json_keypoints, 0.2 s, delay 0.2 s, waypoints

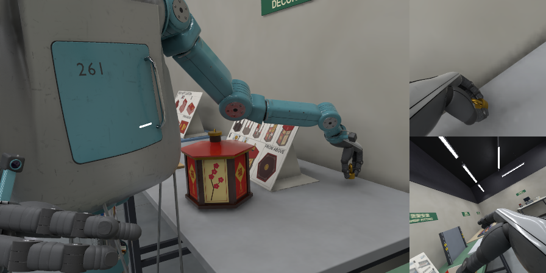R 380 -224 265, 78 61 -13, 60 -68 43, 96, tips 15 -12 123, 21 106 124, 4 106 125. L 349 710 36, 0 0 -100, -34 -94 0, 21, tips 15 -28 124, 21 -64 125, 4 -64 125. Base. Camera 582 -371 385, -59 79 -19, 81 59 -7
{"right": {"points": [285.9, -297.1, 280.1, 344.8, -184.4, 240.1, 414.4, -263.0, 289.5], "thumb": [15.0, -12.0, 123.1], "index": [21.2, 105.6, 124.3], "middle": [4.0, 106.3, 125.3]}, "left": {"points": [348.9, 710.5, 156.4, 341.6, 691.3, 36.5, 355.4, 729.5, 36.4], "thumb": [15.1, -28.3, 124.0], "index": [21.0, -64.0, 125.2], "middle": [3.8, -63.9, 125.3]}, "base": [0.0, 0.0, 0.000]}

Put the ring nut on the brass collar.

{"right": {"points": [285.9, -297.1, 280.0, 344.8, -184.4, 240.1, 414.4, -263.0, 289.4]}, "left": {"points": [348.5, 710.5, 155.9, 344.0, 698.3, 35.9, 352.9, 722.7, 35.9], "thumb": [16.0, -37.6, 122.1], "index": [20.9, -57.4, 123.6], "middle": [3.8, -59.9, 124.3]}, "base": [-0.4, -0.3, 0.000]}
